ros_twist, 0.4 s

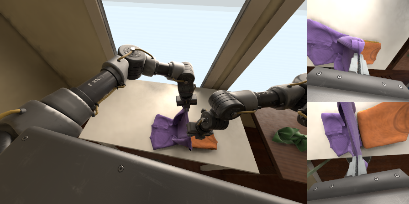R 353 -137 215, 3 14 -99, 16 -98 -14, 4. L 513 -106 215, 0 -28 -96, 16 -95 27, 5. Base. Head 14 54. Camera 121 18 788, 56 14 -81, 25 -97 0

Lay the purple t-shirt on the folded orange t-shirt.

right_twist: {linear: {x: 0.018, y: 0.051, z: 0.001}, angular: {x: 0.02, y: 0.01, z: 0.14}}
right_gripper: {position: 0.005}
left_twist: {linear: {x: 0.011, y: 0.071, z: -0.001}, angular: {x: 0.00, y: 0.01, z: 0.14}}
left_gripper: {position: 0.004}
cmd_vel: {linear: {x: 0.000, y: 0.000}, angular: {z: -0.153}}
head: {pan: 0.00, tilt: 0.00}
